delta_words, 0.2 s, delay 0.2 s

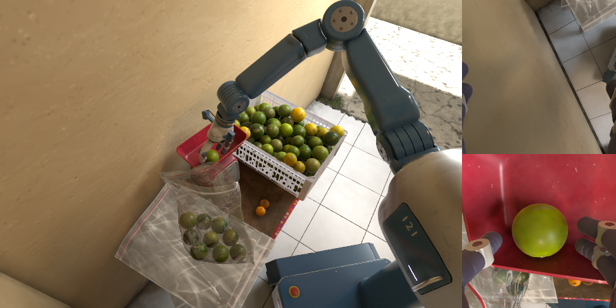R -29 738 577, -24 97 -7, 64 21 74, 71, tips 0 -45 146, 12 44 146, -12 44 147. L 46 428 -70, -37 91 17, 87 28 42, 126, tips 0 75 145, 12 -74 147, -12 -74 147. Camera 960, 3 79 62, 100 -4 0

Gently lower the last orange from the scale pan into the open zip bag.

R left 5 down 20 near 1 tipaway 0 close 11t500506500i500495500m500495500 L right 0 tipaway 0
